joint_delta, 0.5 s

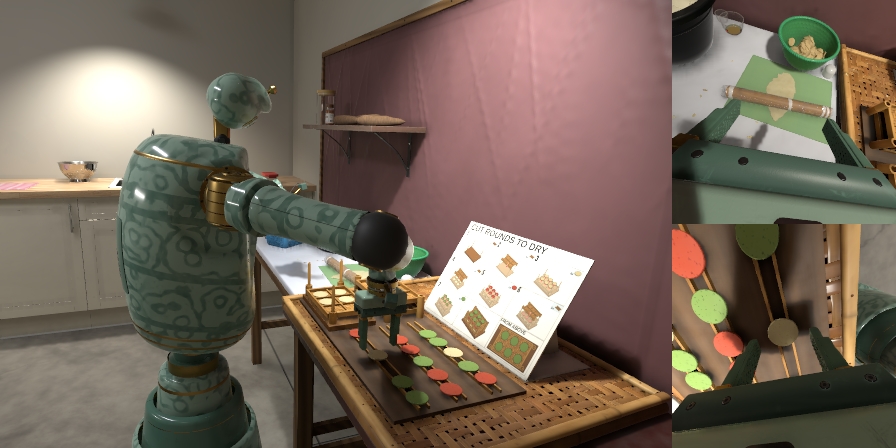R joints 94 59 -109 122 -130 86 131, 393 -258 84, -2 -1 -100, -100 0 2, 66. L joints 39 98 -52 136 39 -50 -90, 461 403 204, 77 4 -64, 5 -100 -1, 110. Torso joints 289. Base. Camera -45 -1102 563, 35 91 -21, 93 -35 3

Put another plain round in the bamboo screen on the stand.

R463487496475481470512500 B500500500
